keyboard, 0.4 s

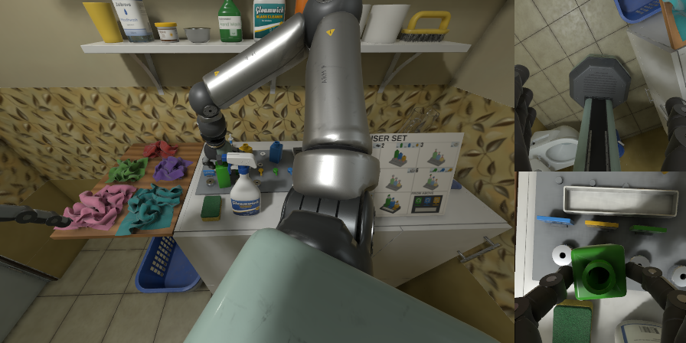R -137 436 511, -6 94 35, 98 -1 21, 46, tips 0 -34 145, 23 102 130, 0 30 147, -23 101 131. L -390 274 102, 0 100 0, 49 0 87, 126, tips 0 76 145, 23 -74 147, 0 -74 147, -23 -74 147. Base. Head -61 42. Camera 1406, 0 68 74, 100 0 0

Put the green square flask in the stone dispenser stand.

R> a1 r11 x17 thumb 0 11 -3 index 0 -8 6 middle 0 -14 -5 ring 0 -10 7
